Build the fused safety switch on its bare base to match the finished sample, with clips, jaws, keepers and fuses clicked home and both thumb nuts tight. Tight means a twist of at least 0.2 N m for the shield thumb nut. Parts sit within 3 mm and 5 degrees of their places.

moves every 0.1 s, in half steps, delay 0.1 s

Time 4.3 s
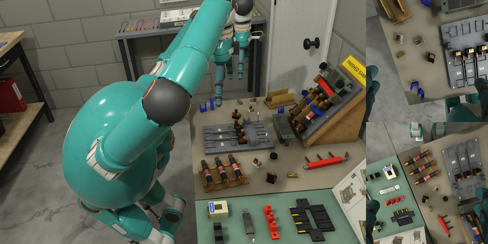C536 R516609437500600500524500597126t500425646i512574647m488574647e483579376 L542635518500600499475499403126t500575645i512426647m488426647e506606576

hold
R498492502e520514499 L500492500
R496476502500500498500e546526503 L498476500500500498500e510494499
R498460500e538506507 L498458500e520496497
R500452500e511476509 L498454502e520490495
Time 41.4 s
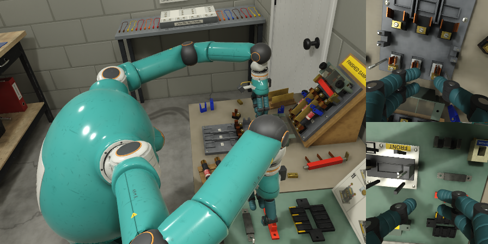C536 R529650362500600500482500598028t500477645i512522647m488522647e479605308 L553668490501600496477504597018t500518645i512483646m488483646e492623532

L460512572514434508500m500499500
L460524572513432509500
L462532566512436511500
L468536558510446510500
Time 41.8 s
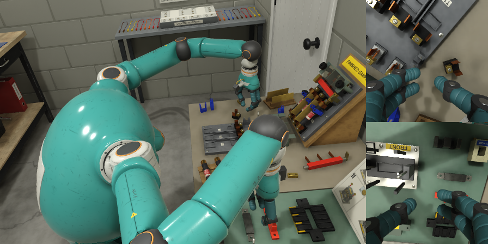C536 R529650362500600500482500598028t500477645i512522647m488522647e479605308 L544671505495600505434493575019t500519645i512483646m488482646e486621542

L476536544507460507500
L483532530504474505500
L492522514502486501500
hold
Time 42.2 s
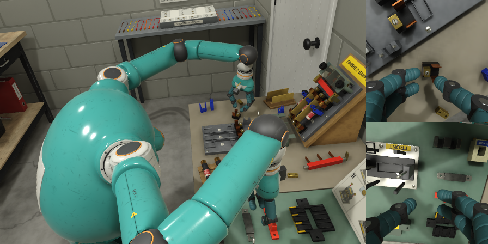C536 R529650362500600500482500598028t500477645i512522647m488522647e479605308 L539678514489599507417487554019t500519645i512483646m488482646e482625547

L500502500
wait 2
L502510501500500503500
L502522501
L499536502
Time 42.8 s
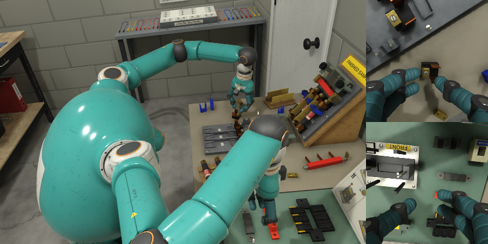C536 R529650362500600500482500598028t500477645i512522647m488522647e479605308 L539679514488599507416486553019t500519645i512483646m488482646e482626548

L499540502
L499532502
L500516500
L500506500
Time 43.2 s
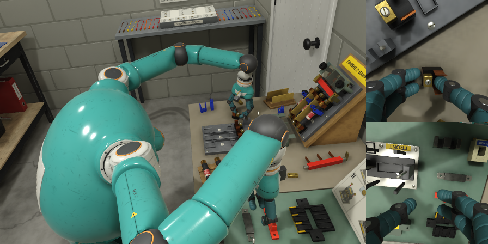C536 R529650362500600500482500598028t500477645i512522647m488522647e479605308 L539686515488599507416486553019t500519645i512483646m488482646e482630548

Lt500496500i500503500m500504500
hold
Lt500495500i500504500m500504500
L501506498t500495500i500504501m500505500
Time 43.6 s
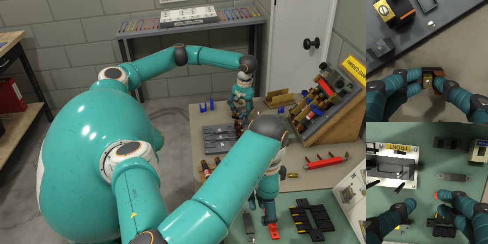C536 R529650362500600500482500598028t500477645i512522647m488522647e479605308 L539686515488599508416485553015t500518646i512485646m488485646e482630548

Lt500494499
Lt500496499i500501500m500501500
Lt500493497i500503498m500503498
hold
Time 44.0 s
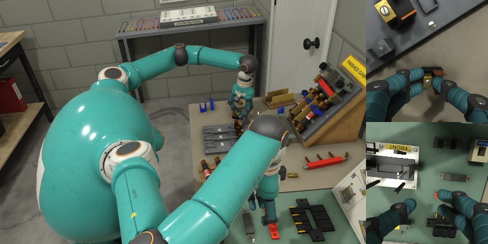C536 R529650362500600500482500598028t500477645i512522647m488522647e479605308 L539686515488599508416485553010t500515645i512488647m488488646e482630547

Lt500494498i500505498m500505498
Lm500504499
hold
hold
L496492499500506500500e498488503
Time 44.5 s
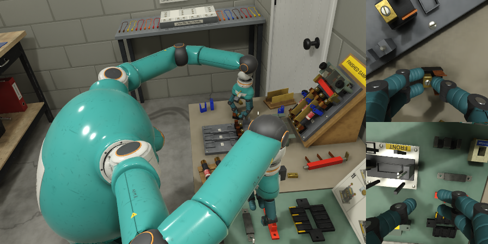C536 R529650362500600500482500598028t500477645i512522647m488522647e479605308 L539686514488599508416486553008t500514645i512488646m488489646e482630547

L491476496500516500500
L484464488498536499500
L474462481497554500500
L466468478499566502500
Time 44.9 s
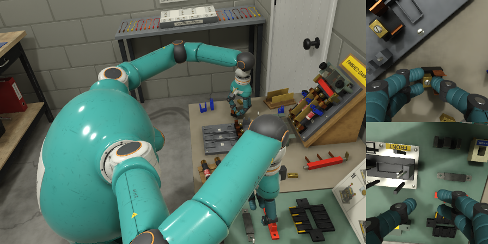C536 R530650362500600500482500598028t500477645i512522647m488522647e479605308 L537681513490599509428486568008t500513645i512488646m488489646e481627549

L465476477500572500500
L463482476500574500500e485482514
L463484476499574502500
L462488477499574502500
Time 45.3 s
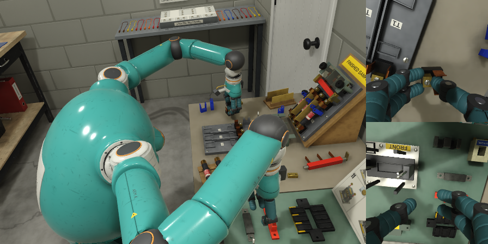C536 R530650362500600500482500598028t500477645i512522647m488522647e479605308 L529676508496599514473486595008t500513645i512488646m488489646e478623551

L462492477499574502500
L462494477499574502500
L463494476499574502500
L463496476500574500500
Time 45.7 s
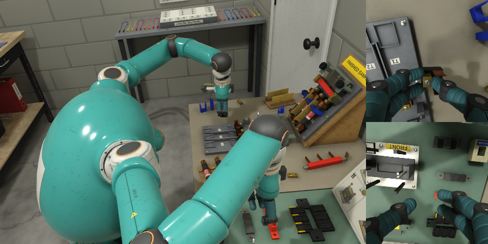C536 R529650362500600500482500598028t500477645i512522647m488522647e479605308 L522675503502599514521486597008t500513645i512488646m488489646e475622554

L463496476500574500500
L462500477499574502500e486496512
L464500479499574502500e485492511
Re501504498 L464502479499576502500
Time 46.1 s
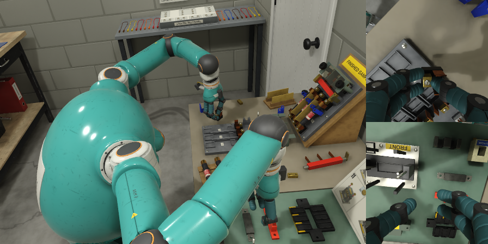C536 R529650362500600500482500598028t500477645i512522647m488522647e479605308 L514674498509599511569486571008t500513645i512488646m488489646e472622557

L464502479500574500500
L464512479499570502500
L470510480497564500500
L478514486500548500500
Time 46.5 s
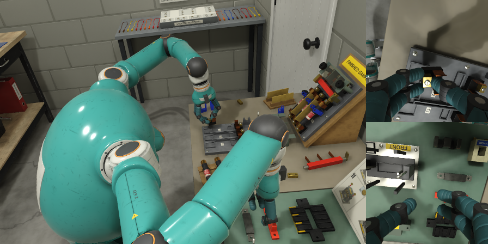C536 R529650362500600500482500598028t500477645i512522647m488522647e479606308 L506675493513599504597486519008t500513645i512488646m488489646e469622559

L484514491500530500500
L494510495500516500500
hold
L500500500
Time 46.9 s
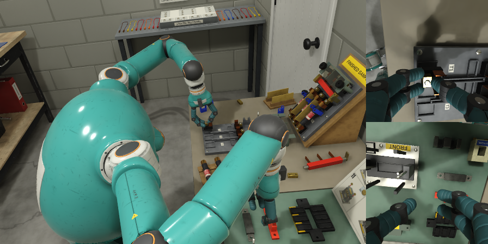C536 R529650362500600500482500598028t500477645i512522647m488522647e479606308 L503678491514599501599486499008t500513645i512488646m488489646e468624560

hold
L500502500
L497512500500500497500
L493520500
L494520501500500497500
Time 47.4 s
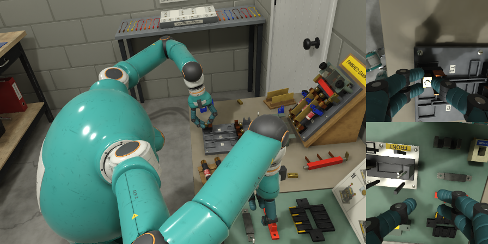C536 R530650362500600500482500598028t500477645i512522647m488522647e479606308 L503680491515599501599485499008t500513645i512488646m488489646e468625560

L498514499
L500510500
L500508500
hold
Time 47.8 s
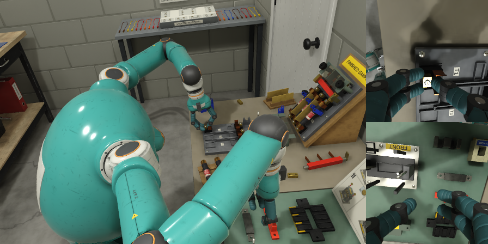C536 R529650362500600500482500598028t500477645i512522647m488522647e479606308 L502682491516599501599484499008t500513645i512488646m488489646e468627561

L500502500
hold
hold
L500506500t500493497i500505498m500505498
L500512500t500492497
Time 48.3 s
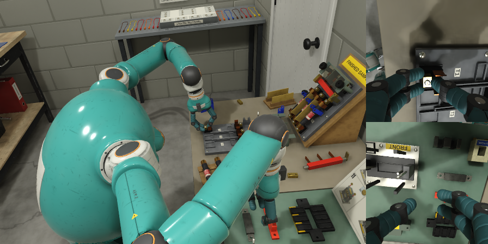C536 R529650362500600500482500598028t500477645i512522647m488522647e479606308 L502683491516599501599484499008t500513645i512488646m488489646e467627561

L500516500i500506498
L500520500
L500524500
L500526500
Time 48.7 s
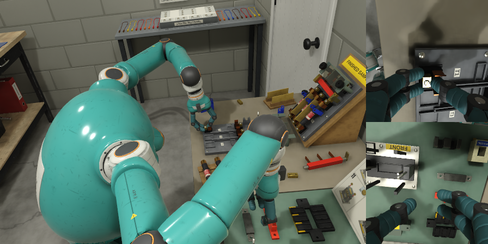C536 R529650362500600500482500598028t500477645i512522647m488522647e479606308 L502683491517598501598483499007t500513644i512488646m488489646e467628561

L500528500
L501530498
hold
L501528498
L500520500
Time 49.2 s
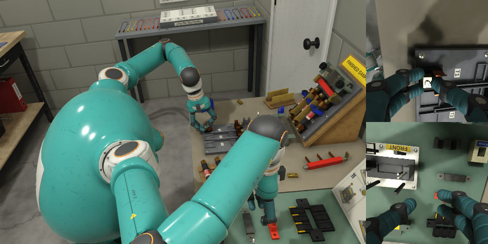C536 R529650362500600500482500598028t500477645i512522647m488522647e479606308 L502683491518598501598482499007t500513644i512488646m488489645e467628561

L500512500
L498506499
L498500499
L498498499
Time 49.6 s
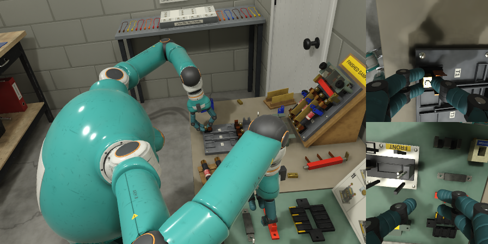C536 R529650362500600500482500598028t500477645i512522647m488522647e479606308 L502683491517599501599483499007t500513645i512489646m488490645e467628561

L501498498
Lm500504499
hold
L498498499
hold
Lt500494498i500504499m500503499
Lt500498499i500501499m500501499
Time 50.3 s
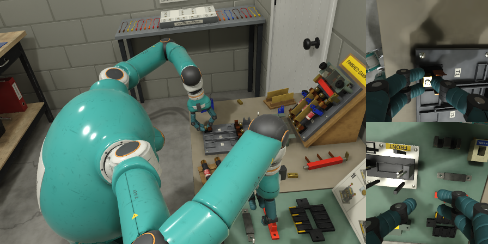C536 R530650362500600500482500598028t500477645i512522647m488522647e479606308 L502683491516599501599484499008t500514645i512488646m488490646e468628561

Lt500501500i500499500m500499500
Lt500502500i500498500m500497500
Lt500502500i500497500m500497500
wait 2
Lt500501499m500499500
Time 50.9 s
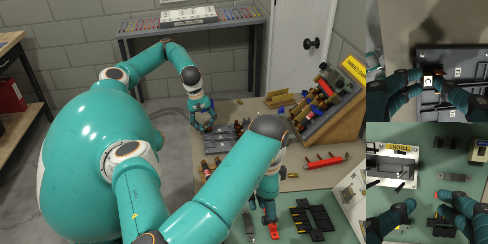C536 R529650362500600500482500598028t500477645i512522647m488522647e479606308 L502683491516599501599484499013t500516646i512485646m488487645e467627561

L502498501
L502484501
L500468503500498500500t500505500i500495500m500495500
L500462517500490503500t500509501i500490501m500490501
L500466537499480504500i500491500m500490501
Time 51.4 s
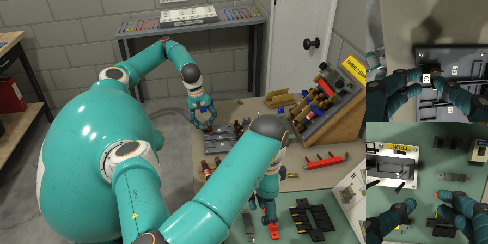C536 R529650362500600500482500598028t500477645i512522647m488522647e479606308 L502679491516599501599484500016t500518645i512484646m488486645e467625561

L502476568499468509500i500494500e449474530
L503484591497456510500e433476535
L501492607496448512500m500498500e423480535
L501498612496446512500
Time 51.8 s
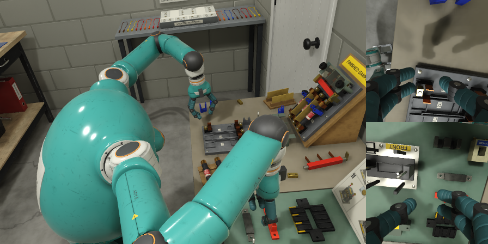C536 R529650362500600500482500598028t500477645i512522647m488522647e479606308 L502674505510599502597489522033t500526646i512475646m488476646e457620566

L502502603496450512500
L502502586496458509500
L501502560498470506500
L500502537499482502500
